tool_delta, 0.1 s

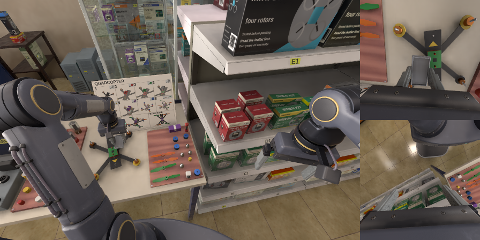R 275 396 199, 0 100 0, -97 0 23, 110. L -296 613 457, 0 100 0, -98 0 -21, 41. Base. Camera 701, 0 72 70, 100 0 0

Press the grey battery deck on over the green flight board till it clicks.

R500500500500500500500 L513532503500500482490 B500500500
